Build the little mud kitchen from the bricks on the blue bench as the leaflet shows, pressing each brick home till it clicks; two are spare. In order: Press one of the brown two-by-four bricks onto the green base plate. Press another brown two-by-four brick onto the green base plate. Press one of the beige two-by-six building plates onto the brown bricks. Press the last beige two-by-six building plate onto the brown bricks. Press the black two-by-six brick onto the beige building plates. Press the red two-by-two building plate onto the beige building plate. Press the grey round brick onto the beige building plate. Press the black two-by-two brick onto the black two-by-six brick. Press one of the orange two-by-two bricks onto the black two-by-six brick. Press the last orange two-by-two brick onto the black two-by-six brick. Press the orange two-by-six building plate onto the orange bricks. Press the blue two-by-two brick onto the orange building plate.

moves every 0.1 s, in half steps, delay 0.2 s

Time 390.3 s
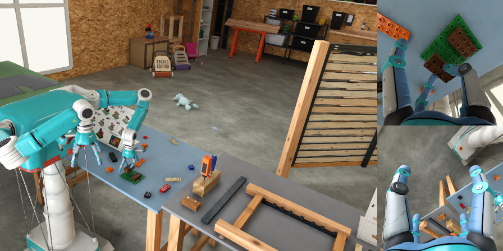C527 R411673507500600500549500587126t500427623i572500623m500572623r428500623e355651473 L436762620500600500584500446018t500516623i576500621m500484623r416500618e447673682

hold
L498504500
L498512500502500498500
L498518500
L498518500
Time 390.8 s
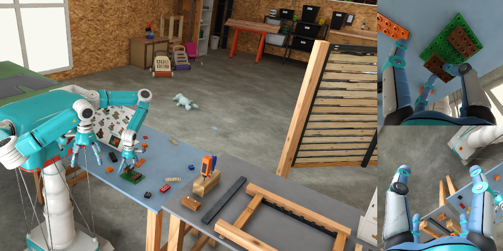C527 R411673507500600500549500587126t500427623i572500623m500572623r428500623e355651473 L435763620500600500584500446018t500516623i576500621m500484623r416500618e447674682

L498514502
L498512502
L498510500
L500506500
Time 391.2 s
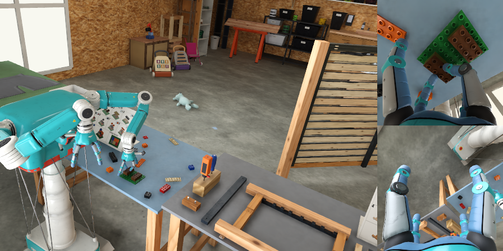C527 R411673507500600500549500587126t500427623i572500623m500572623r428500623e355651473 L435767620501600501584500446018t500516623i576500621m500484623r416500618e448677680

L500502500
hold
hold
hold
L498510502
